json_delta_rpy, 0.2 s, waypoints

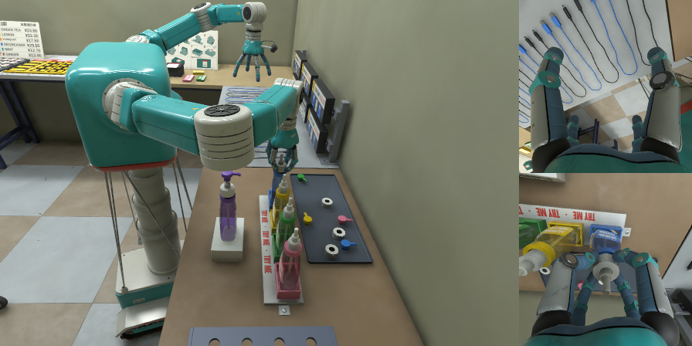R 406 -341 164, 0 0 -100, 83 55 0, 30, tips 0 -21 124, 22 0 124, 0 22 124, -21 0 124. L 463 139 293, 0 0 -100, 0 -100 0, 126, tips 0 73 123, 73 0 123, 0 -73 123, -73 0 123. Base. Camera 118 -954 602, 28 77 -57, 95 -31 5

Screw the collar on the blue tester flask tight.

{"right": {"position": {"x": 0.1, "y": 0.0, "z": -0.5}, "grip": 0.10, "thumb": {"thumb_x": 0.0, "thumb_y": 13.7, "thumb_z": -7.1}, "index": {"index_x": -18.7, "index_y": 0.0, "index_z": -9.5}, "middle": {"middle_x": 0.0, "middle_y": -19.2, "middle_z": -9.5}, "ring": {"ring_x": 20.2, "ring_y": 0.0, "ring_z": -10.5}}, "base": {"forward": -0.1, "left": 0.0, "turn_left": 0.0}}
